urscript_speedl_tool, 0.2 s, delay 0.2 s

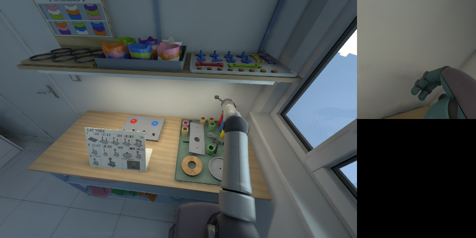R 414 656 812, 3 95 31, 73 -23 64, 48, tips 15 15 124, 24 79 125, 6 78 125, -10 40 66, -21 39 59. Base. Camera 862, 0 69 73, 100 0 0

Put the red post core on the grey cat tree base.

speedl(in_tool([-0.024, -0.032, 0.112, 0.00, 0.00, 0.00]), a=5)
rq_move(128)
set_thumb([0.000, 0.000, 0.000])
set_index([0.000, 0.000, 0.000])
set_middle([0.000, 0.000, 0.000])
set_ring([0.000, 0.000, 0.000])
set_little([0.000, 0.000, 0.000])
set_base([0.000, 0.000, 0.00])
